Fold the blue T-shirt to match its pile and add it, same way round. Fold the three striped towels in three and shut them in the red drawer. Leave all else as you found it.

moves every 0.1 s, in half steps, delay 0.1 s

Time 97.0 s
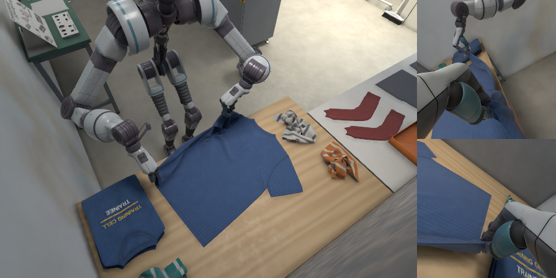C555 R437765385500600500557500418000t520554653i532563655m506561653e332746467 L527748465500600500581500559001t520456654i528435655m505436655e571755567

hold
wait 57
R502502496 L506502495
R505502493502498502500 L511502489
R509502491 L518504480
R511504489502498502500 L524506474
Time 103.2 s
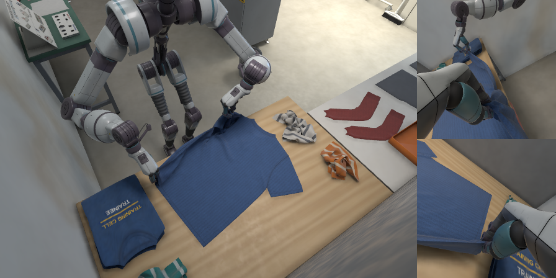C555 R438765384499600501557501418000t520554653i532563655m506561653e332746466 L528749464500600500581500559001t520456654i528435655m505436655e572755566

R511506487504500504500 L527510471
R511506485504500504500 L529510469
R513508485504498502500 L529514467
R513510487504498502500 L529516467
R511510487504498502500 L527518469
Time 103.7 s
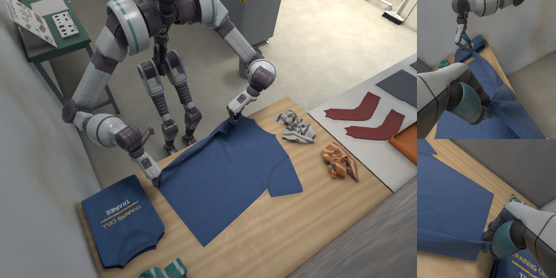C555 R441767380497600504558505419000t520554653i532563655m506561653e336746460 L535752456499600501581500559001t520456654i528435655m505435655e573753562

R511510487504498504500 L527518469
R511510487504498504500 L527522469
R511512489504498504500 L525524472
R511514489504498504500 L524526474e493504489
R511514489504496504500 L524528474
